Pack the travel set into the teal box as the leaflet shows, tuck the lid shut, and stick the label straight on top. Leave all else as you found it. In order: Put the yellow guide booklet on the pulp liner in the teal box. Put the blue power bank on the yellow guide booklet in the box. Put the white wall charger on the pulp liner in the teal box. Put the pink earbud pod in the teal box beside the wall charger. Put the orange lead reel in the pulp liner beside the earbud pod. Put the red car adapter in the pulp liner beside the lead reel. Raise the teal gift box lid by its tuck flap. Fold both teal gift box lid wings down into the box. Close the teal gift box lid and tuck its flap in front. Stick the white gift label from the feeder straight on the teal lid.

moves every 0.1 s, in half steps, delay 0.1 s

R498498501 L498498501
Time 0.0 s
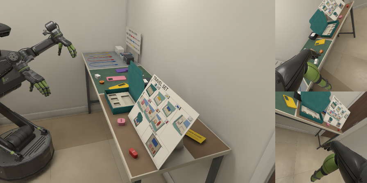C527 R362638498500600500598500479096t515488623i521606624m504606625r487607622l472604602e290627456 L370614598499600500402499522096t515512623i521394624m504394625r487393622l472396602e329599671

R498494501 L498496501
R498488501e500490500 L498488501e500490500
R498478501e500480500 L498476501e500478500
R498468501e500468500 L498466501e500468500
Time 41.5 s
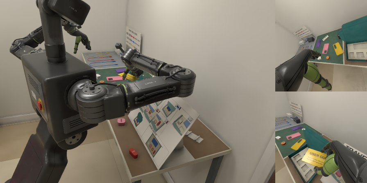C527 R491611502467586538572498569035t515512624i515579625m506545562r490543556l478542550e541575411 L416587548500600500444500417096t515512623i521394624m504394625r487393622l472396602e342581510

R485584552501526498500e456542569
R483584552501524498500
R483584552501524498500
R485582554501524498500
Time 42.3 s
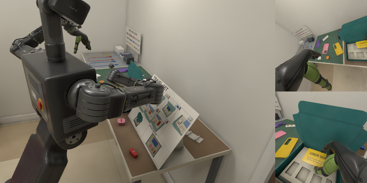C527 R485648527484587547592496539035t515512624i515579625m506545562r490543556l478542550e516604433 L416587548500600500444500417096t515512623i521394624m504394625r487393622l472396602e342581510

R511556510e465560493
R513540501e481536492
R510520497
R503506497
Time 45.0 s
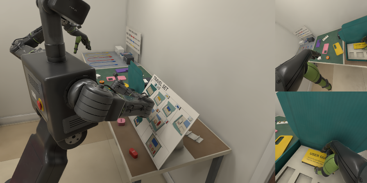C527 R491661532484585550594497535035t514512624i515579625m506545562r490543556l478542550e511614431 L416587547500600500444500417096t515512623i521394624m504394625r487393622l472396602e341581510

hold
Rt501509500 Lt500503499i500496498m500498499
Lt500511495i500486493m500491496r500495498l500498499
Lt500518489i500481488m500485491r500489494l499493495
R499498496 Lt504521485i500480486m500484489r500480487l498485488
Lt500514488i500486488m500485488r500485488l498484485
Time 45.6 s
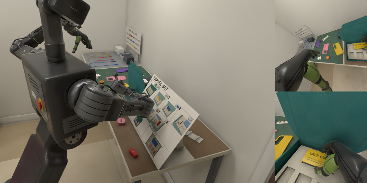C527 R491661532484585550594497535035t514512624i515579625m506545562r490543556l478542550e511614431 L416587548500600500444500417096t516529613i521378615m504380617r487382616l471389598e341581510

Lt500507493i500493492m500490491r500492493
Lt497502497i500497496r500494494
Lt499501499r500495496
Rt501507500i501493500 L503498497500502500500t499496504i500504504m500505504r500503503l501500500
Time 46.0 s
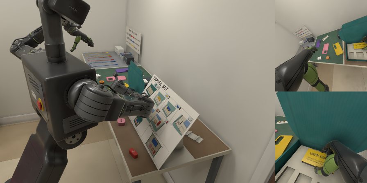C527 R491661532484585550594497535035t515512624i515579625m506545562r490543556l478542550e511614431 L416587548500600500444500417096t515536606i521371607m504370608r487371606l470380589e341581510

Rt500502500i500498500 L518498497500514500500m500505504r500505504
Rt500499500i500501500 L534500497502526501500t500496504i500504504m500504504r500505504
Rt500497500i500503500 L553502498503540503500t500497502i500501500m500499500
R497494497t500495500i500504500 L568502499503552503500t500492505i500505503m500502501r500501501
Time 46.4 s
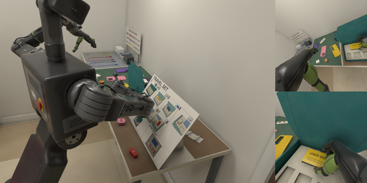C527 R491661532484585550594497535037t515511625i515581625m506545562r490543556l478542550e511614431 L424588548499600501429500429096t515532611i521375611m504375613r487376610l471381590e344579513

R488472493 L576502497502560501500t500499501i500502502m500502502
R478444485t500505500i500495500m500499512r500497510l501497509e508478508 L580502498504562501500t500496502i500503502m500503501
R482422461495498497500t500505500i500495500e525466502 L578502498504560501500t501485507i500508504m500506502
R492410436489498497500i500495500e539462492 L578502498504560499500t500501500i500499500m500500501
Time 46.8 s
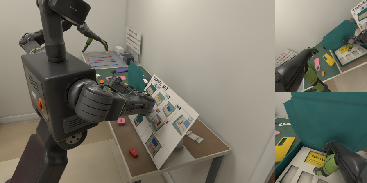C527 R487651528485586548593497536035t515511625i515580625m506543572r490540563l479539557e514610431 L441589548498600504405499468096t515525615i521380614m504378614r487376610l471381590e354573521

R509408417484498496500t500504500e552448484 L574502497504556499500i500497499m500498500
R521412406480498495500e560430478 L565502497506550498500t500510495
R526412400480496493500t500499500i500499500e557428475 L551500497504540499500i500499499
R526416400480496493500t501503500i501494500m500500499r500500499l500500499e552440468 L532500496502526499500
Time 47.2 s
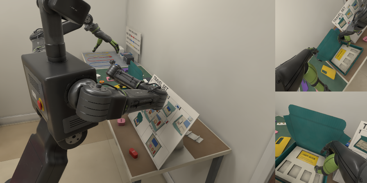C527 R491632508488592537593497538031t515514625i515578625m506544574r490540566l479539559e527597426 L455590549500600506400500506096t515529613i521377613m504376614r487376611l471381590e365568527

R529420397480496495500t501500500i500499500m500499500r500500501l500500501e550428462 L514498496502514499500
R536426393482496494500t500506499i500496499m500500499r500500499l500500499e553396451
R548442390484498496500t500501500i500503500m500500501r500500501l500500501e556390430 Le500502500
R558454388487498497500e552406408
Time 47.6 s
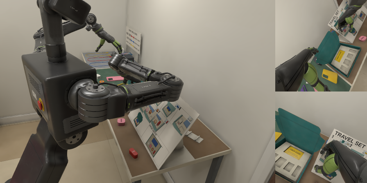C527 R499617485491596525592498540026t515518624i515575625m506543574r490540565l479539559e539577414 L457590549501600507401500512096t515530613i521377613m504376614r487376611l471381590e367568528

R563460386489498497500e546430393
R566464388491500498500t500499500e540458382
R566468388491500498500e533478372
R564468388491498498500e520486364
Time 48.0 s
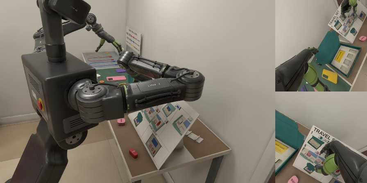C527 R513610461493598519591498541029t515516624i515578625m506544575r490540566l479539560e549567388 L457590548501600507401500512096t515530613i521377613m504376614r487376611l471381590e367568528

R564466388491498498500
R566466388491498498500
R566468388491500498500
R566468388493500496500
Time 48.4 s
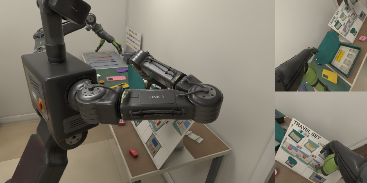C527 R528603437495599513591499542030t515516624i515578625m506544575r490540566l479539560e548567355 L457590548501600507401500512096t515530613i521377613m504376614r487376611l471381590e367568528

R564468388493498496500
R564468388491498498500
R564468390491500498500 L499498498
R564468390493500496500
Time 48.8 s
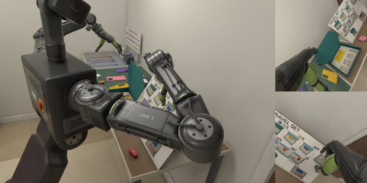C527 R542596413497600508591500542030t515516624i515578625m506544575r490540566l479539560e535572326 L457590548501600507401500512096t515530613i521377613m504376614r487376611l471381590e367568528

R564468390493498496500
R562468391491498498500
R560470396491498498500
R554472407493498496500
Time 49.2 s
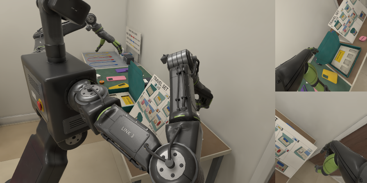C527 R556590389498600503590500544030t515516624i515578625m506544575r490540566l479539560e520576310 L457590548501600507401500512096t515530613i521377613m504376614r487376611l471381590e367568528

R540480430
R527486452495500497500e483510490
R512492476e496506499
R502496493e501504502
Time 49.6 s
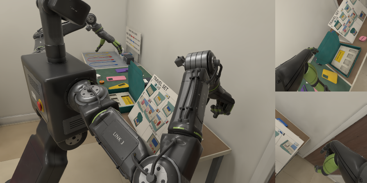C527 R563587378500600500590500544030t515516624i515578625m506544575r490540566l479539560e515578307 L457590548501600507401500512096t515530613i521377613m504376614r487376611l471381590e367568528

hold
R498498501
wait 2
L498498499
R498498501 L496496499
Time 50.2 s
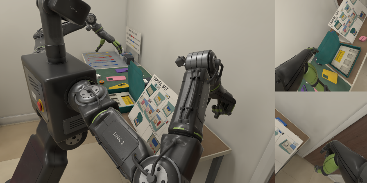C527 R563586378500600499590500544030t515516624i515578625m506544575r490540566l479539560e516578307 L457590548501600507401500512096t515530613i521377613m504376614r487376611l471381590e367568528

hold
R498498501 L498498499
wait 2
B500501498
B501503492
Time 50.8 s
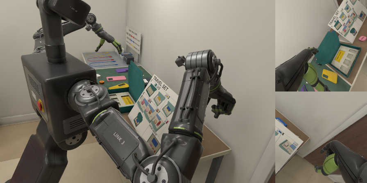C527 R563586378500600499590500544030t515516624i515578625m506544575r490540566l479539560e516578307 L457589548501600507401500512096t515530613i521377613m504376614r487376611l471381590e367568528

B502506483
B502509474
B503513465
B504516457
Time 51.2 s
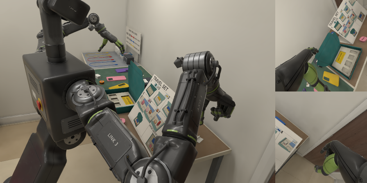C527 R560587372500600499592500538030t515516624i515578625m506544575r490540566l479539560e506578305 L464589549501600507402500518096t515530613i521377613m504376614r487376611l471381590e374568536

B505518450
B506520443
B507522437
B508524432
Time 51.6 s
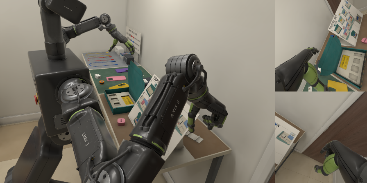C527 R549586359500600499597500523030t515516624i515578625m506544575r490540566l479539560e484578301 L483589549502600507406500534096t515530613i521377613m504376614r487376611l471381590e394568551

B508526428
B509527424
B509528421
B509529418
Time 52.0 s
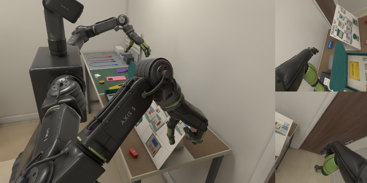C527 R531586345500600499600500501030t515516624i515578625m506544575r490540566l479539560e454578303 L509589544504600506416500554096t515530613i521377613m504376614r487376611l471381590e423568567

B509529419
B510528420
B509528421
B508527424
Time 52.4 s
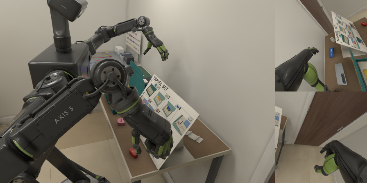C527 R507586334500600499597500476030t515516624i515578625m506544575r490540566l479539560e422578312 L535589533505600505432500573096t515530613i521377613m504376614r487376611l471381590e457568575

B508526426
B508524432
B507523437
B506521442
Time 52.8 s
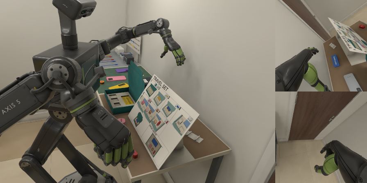C527 R485586329500600499589500455030t515516624i515578625m506544575r490540566l479539560e398578326 L556589517506600504449500586096t515530613i521377613m504376614r487376611l471381590e488568576

B505518449
B505515457
B504512465
B502510474
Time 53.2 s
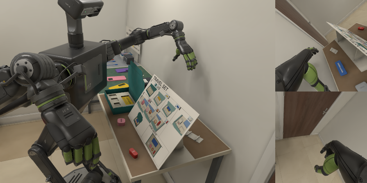C527 R470586329500600499582500443030t515516624i515578625m506544575r490540566l479539560e384578337 L568590504507600503462500593096t515530613i521377613m504376614r487376611l471381590e508568572

B501507482
B501503491
hold
hold
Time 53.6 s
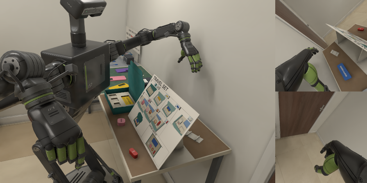C527 R465586329500600499579500439030t515516624i515578625m506544575r490540566l479539560e381578340 L571590500507600503467500594096t515530613i521377613m504376614r487376611l471381590e513568571

L497520497
L498548499
L500572500
L499584498500502500500
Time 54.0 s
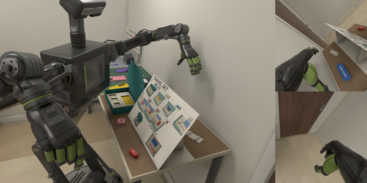C527 R465587329500600500579500439030t515516624i515578625m506544575r490540566l479539560e381578340 L571597499507600503467500594096t515530613i521377613m504376614r487376611l471381590e511571573

L499592498
L499594496
L499596496
L499598496499502498500
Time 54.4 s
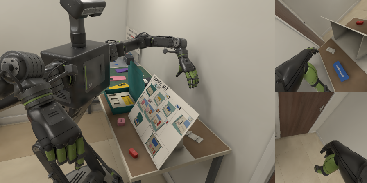C527 R465586329500600499579500439030t515516624i515578625m506544575r490540566l479539560e381578340 L571617498506600503467499595096t515530613i521377613m504376614r487376611l471381590e510575574

L499594496
L499594496e509512496
L499588496e513508493
L499580496500502500500
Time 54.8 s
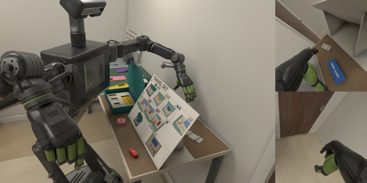C527 R465586329500600499579500439030t515516624i515578625m506544575r490540566l479539560e381578340 L571636497507600502468500595096t515530613i521377613m504376614r487376611l471381590e511578573

L499564498
L499542498
L498520501
hold
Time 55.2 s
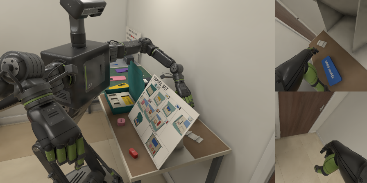C527 R465586329500600499579500439030t515516624i515578625m506544575r490540566l479539560e381578340 L571651496506600502469500595096t515530613i521377613m504376614r487376611l471381590e513581571

hold
hold
hold
L500498500
L502498499
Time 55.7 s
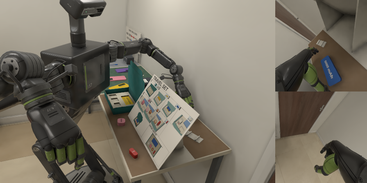C527 R465586329500600499579500439030t515516624i515578625m506544575r490540566l479539560e381578340 L571651496507600502469500595096t515530613i521377613m504376614r487376611l471381590e513581571

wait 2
L498498501
hold
L498502501t500499500m500501500r500501501l500501500
L495518497t500495502i500502501m500502500
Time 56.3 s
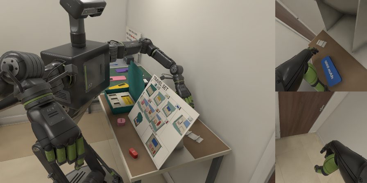C527 R465586329500600499579500439030t515516624i515578625m506544575r490540566l479539560e381578340 L571652496507600502469500595096t515530613i521377613m504376614r487376611l471381591e514581571

L495538495t500497502i500503502m500503502r500503502l500501501
L495548497i500501500m500500501
L495546497t500495503i500503502m500501501
L495540497t500489505i500506503m500503501l500499499
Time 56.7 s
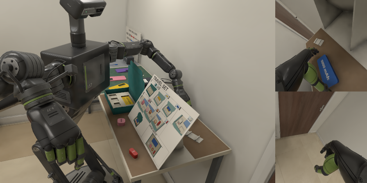C527 R465586329500600499579500439030t515516624i515578625m506544575r490540566l479539560e381578340 L571660495506600502469500595096t515526615i521379614m504378615r487379612l472384593e515583570

L498532501t500501499i500501501m500502501
L499516502t500500499
Lt500507497i500497499
hold
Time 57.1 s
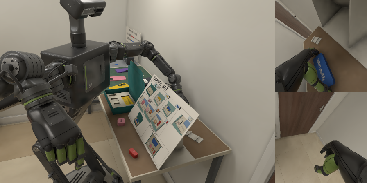C527 R465586329500600499579500439030t515516624i515578625m506544575r490540566l479539560e381578340 L571666495506600502469500595096t515523616i521381615m504380616r487379613l472384593e517585568

Lt500500501i500504503m500505504r500505504l500505505
L498498501t500489506i500511507m500511507r500511508
Lt500491506i500506504m500503503r500505504l500503503
Lt500495502i500501500m500499499r500504502l500501501
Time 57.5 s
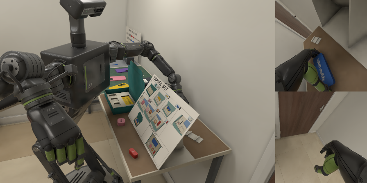C527 R465586329500600499579500439030t515516624i515578625m506544575r490540566l479539560e381578340 L570666495507600502469500595096t515520619i521387620m504387621r488386618l472390598e517585568

Lt500492502i500502500m500499498r500501500l500501501
Lt500486503i500506502m500502500
Lr500503501
Li500508503m500503501r500504501
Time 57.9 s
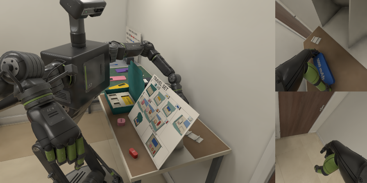C527 R465586329500600499579500439030t515516624i515578625m506544575r490540566l479539560e381578340 L570666495507600502469500595096t515516620i521386619m504385620r487386618l472391599e517585568

Lt499488503i500511504m500505502l500502501
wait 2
Lt500486504m500503501r500502501
hold
L499500502
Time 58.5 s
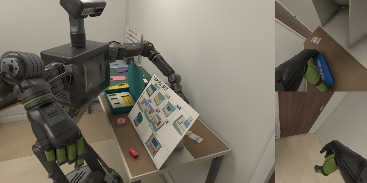C527 R465586329500600499579500439030t515516624i515578625m506544575r490540566l479539560e381578340 L570666495507600502469500595096t515517620i521387620m504386621r487388618l472393600e516585568

hold
L499500502
Lt500487503r500503501
hold
Lt500490503i500507503m500502501
Lt500497501i500503501m500501500r500501500
Lt500502499i500499499m500499499r500499499l500499499
Lt499504498i500497498m500497498r500496498l500497498
Lt504506497i500495496m500495496r500495497l500495496
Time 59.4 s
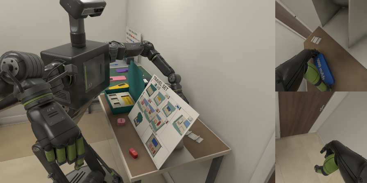C527 R465586329500600499579500439030t515516624i515578625m506544575r490540566l479539560e381578340 L570666495507600502469500595096t516518619i521385619m504385620r487386618l472392599e516585568

Lt500508495i500494495m500495496r500493495l500491493
Lt500505497i500497498m500497498
L498498501t497502498r500497498
Ll500499499
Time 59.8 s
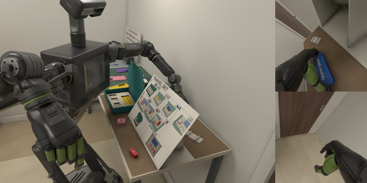C527 R465586329500600499579500439030t515516624i515578625m506544575r490540566l479539560e381578340 L570666495507600502469500595096t516526615i521380615m504380616r487379613l472383592e516585568

hold
hold
L499502502
L499506502
L500504500
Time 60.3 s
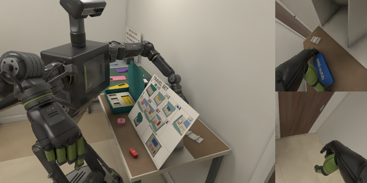C527 R465586329500600499579500439030t515516624i515578625m506544575r490540566l479539560e381578340 L570667495506600502469500595096t515526615i521381615m504380616r487379613l472383592e516585568

hold
hold
Lt500498502i500505504m500505504r500506504l500505504
Lt500489507i500511508m500511508r500512507l500510508
Lt501492505i500502502m500500499r500505504l500504504
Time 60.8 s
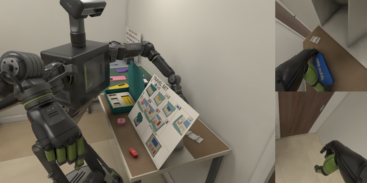C527 R465586329500600499579500439030t515516624i515578625m506544575r490540566l479539560e381578340 L570667495506600502469500595096t515525616i521383617m504382619r487382615l472386594e517585568

Lt501494502i500502499m500500498r500503502l500503502
Lt500490503i500505500m500499498r500501500
Lt500489503i500507501m500503501r500503501
Lt499489503i500506502r500504501
